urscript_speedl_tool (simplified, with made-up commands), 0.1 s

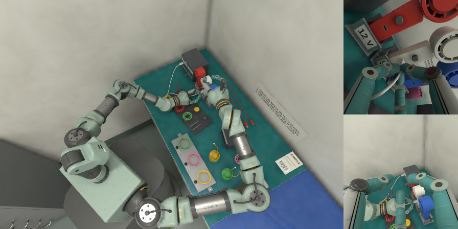R 113 725 549, -25 19 95, 77 63 8, 30, tips 0 -23 146, 20 12 147, -20 11 146. L 89 1048 697, 89 17 43, 11 -98 16, 3, tips 0 9 145, 8 -5 145, -7 -7 145. Base. Camera 1116, -7 88 46, 100 8 0

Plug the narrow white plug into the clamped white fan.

right: speedl(in_tool([0.002, 0.003, -0.004, 0.00, 0.00, 0.00]), a=5)
right: rq_move(203)
right: set_thumb([0.000, 0.000, 0.000])
right: set_index([0.000, 0.000, 0.000])
right: set_middle([0.000, 0.000, 0.000])
left: speedl(in_tool([-0.003, 0.000, 0.001, 0.00, 0.00, 0.00]), a=5)
left: rq_move(255)
left: set_thumb([0.000, 0.000, 0.000])
left: set_index([0.000, 0.000, 0.000])
left: set_middle([0.000, 0.000, 0.000])
set_base([0.000, 0.000, 0.00])
